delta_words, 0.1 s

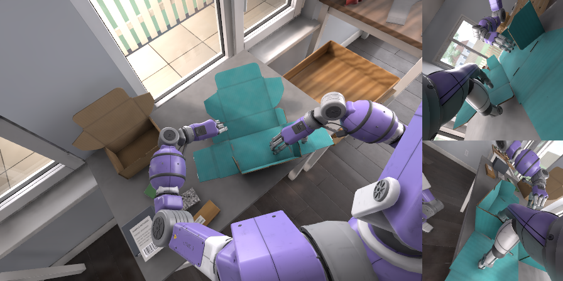R 191 779 341, -3 100 2, -96 -2 -29, 96, tips 15 -12 123, 21 106 124, 4 106 125, -13 107 122. L -80 759 418, 32 81 49, -92 40 -7, 33, tips 15 -13 125, 15 -79 125, 6 -44 74, -10 -40 66. Base. Camera 795, -13 89 44, 99 14 0

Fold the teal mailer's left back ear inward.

R right 5 down 11 tipright 3 close 8t500500500i499500500m501488503r500500500 L right 12 up 20 near 7 tipaway 0 close 2t500499499i500500500m500501500r500500500 B500500500
